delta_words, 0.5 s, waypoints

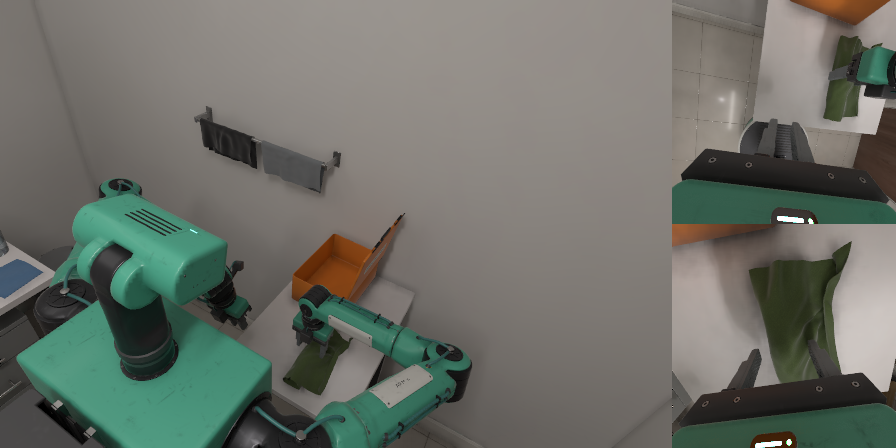R 29 1022 708, 0 100 1, 88 0 -48, 69. L -174 900 688, 23 96 15, 86 -14 -49, 20. Base. Camera 1063, 6 61 79, 99 -10 0

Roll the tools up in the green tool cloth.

R down 23 away 1 tipaway 0 L right 0 B500500500
